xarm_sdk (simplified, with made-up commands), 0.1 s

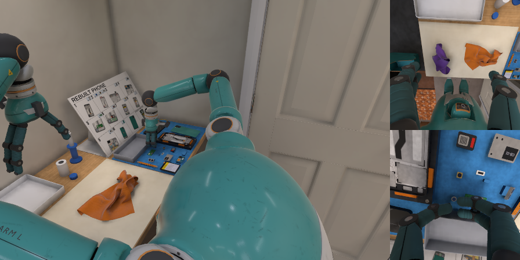R 466 -460 19, 0 0 -100, -26 96 1, 7, tips 0 -13 129, 12 11 130, -12 11 130. L 481 45 313, 0 0 -100, 0 -100 0, 126, tips 0 75 145, 12 -74 147, -12 -74 147. Base. Camera -37 379 664, 29 -81 -50, -94 -34 2
right.set_servo_cartesian([466.0, -460.0, 19.0, 179.7, -0.1, -164.7])
right.set_gripper_position(50)
right.move_thumb(0.0, -13.1, 129.4)
right.move_index(11.5, 11.5, 130.3)
right.move_middle(-11.5, 11.5, 130.3)
left.set_servo_cartesian([480.5, 44.9, 313.3, 179.9, 0.0, 0.1])
left.set_gripper_position(850)
left.move_thumb(0.0, 75.1, 145.4)
left.move_index(11.5, -74.0, 146.6)
left.move_middle(-11.5, -74.0, 146.5)
base.move(0.0, 0.0, 0.0)

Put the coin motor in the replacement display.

right.set_servo_cartesian([464.7, -460.4, 16.0, 179.7, -0.1, -164.7])
right.set_gripper_position(53)
right.move_thumb(0.0, -13.3, 129.5)
right.move_index(11.5, 11.7, 130.5)
right.move_middle(-11.5, 11.7, 130.5)
base.move(-0.1, 0.1, 0.0)
